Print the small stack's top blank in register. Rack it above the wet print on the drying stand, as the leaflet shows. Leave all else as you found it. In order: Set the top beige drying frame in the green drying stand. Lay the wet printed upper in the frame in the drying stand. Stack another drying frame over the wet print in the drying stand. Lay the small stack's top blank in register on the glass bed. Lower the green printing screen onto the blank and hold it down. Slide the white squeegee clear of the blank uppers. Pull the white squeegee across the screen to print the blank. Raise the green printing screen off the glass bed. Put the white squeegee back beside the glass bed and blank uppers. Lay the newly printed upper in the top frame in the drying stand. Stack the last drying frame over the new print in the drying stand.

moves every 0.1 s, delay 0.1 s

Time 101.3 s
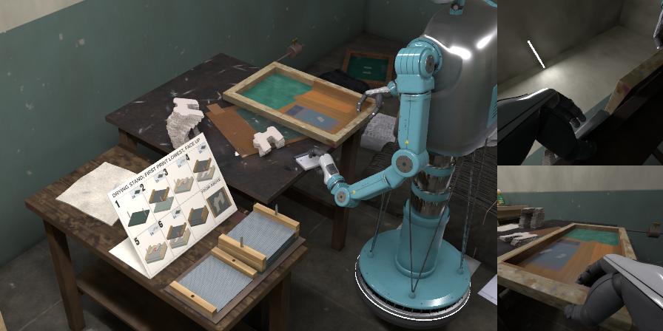C537 R617849802460577451422500562029t515524624i521568625m504569625e718782830 L562855731457547577523588459036t515479625i521428625m504428625e627802663

Lt500498500i500501500m500501500
Lt500494500i500505500m500505500
hold
Lt500495500i500505500m500505500
Lt500495500i500505500m500505500
Lt500495500i500505500m500505500
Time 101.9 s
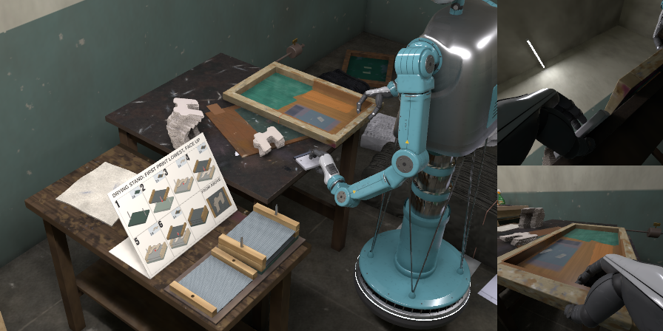C537 R617849802460577451422500562029t515524624i521568625m504569625e718782830 L562855731457547577523588459025t515473625i521433625m504433625e627802663

Li500505500m500505500
Lt500496500i500505500m500505500
Lt500495500i500505500m500505500
Lt500499500i500502500m500501500
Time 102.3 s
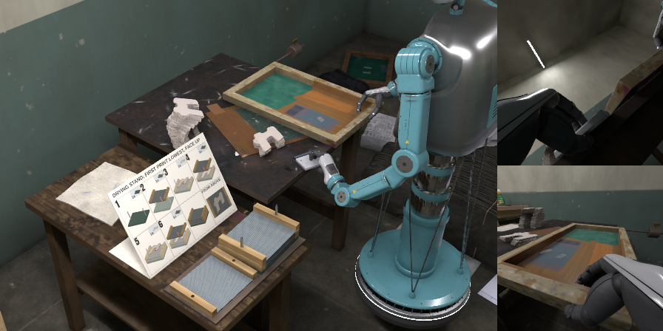C537 R617849802460577451422500562029t515524624i521568625m504569625e718782830 L562855731457547577523588459015t515468625i521439626m504439626e627802662

Lt501486495i499509496m500505497
L500501500500500500500t503473488i499517492m500509495
Lt504467484i499522490m500512494
Lt503471486m500513494
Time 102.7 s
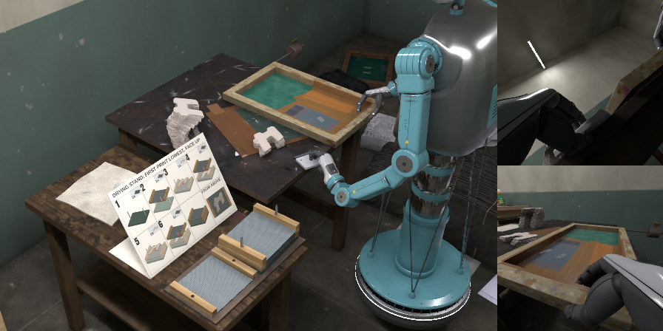C537 R617849802460577451422500562029t515524624i521568625m504569625e718782830 L562855731457546578522589459009t516463623i522440625m504438625e627802663

Lt503473487i498522490
L500496501497500498500
L499488503493500497500m501513494
L498478506490501495500e510488470
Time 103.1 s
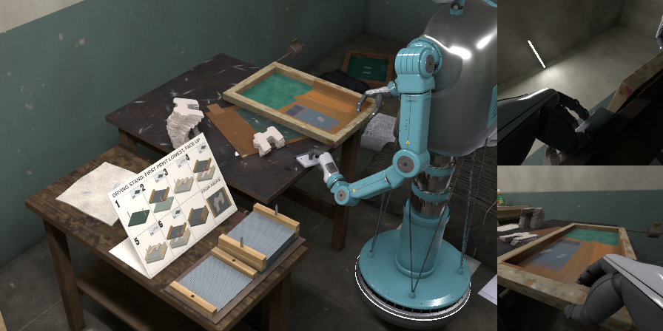C537 R617849802460577451422500562029t515524624i521568625m504569625e718782830 L561852731458550576525587456008t518464623i530443624m504441625e630801660

L496470508489501494500e505485466
L494462511488500493500e497482463
L492455514487500493500t503471487
L491453521486499492500
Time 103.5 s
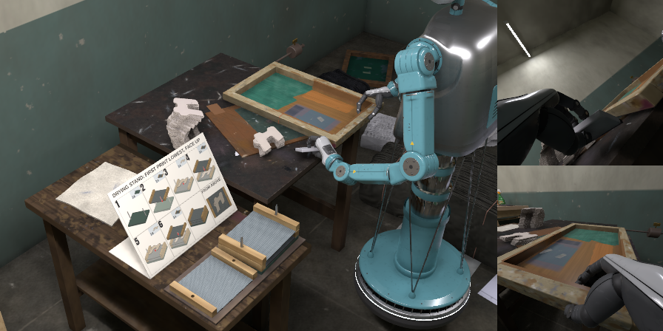C537 R617849802460577451422500562029t515524624i521568625m504569625e718783830 L559838735464567565532574441007t516464623i530445624m504439625e627793644

L490455528486498491500
L489465537488496492500t505471486i490518491m501513493
L488478543490495493500
L488489548491494493500
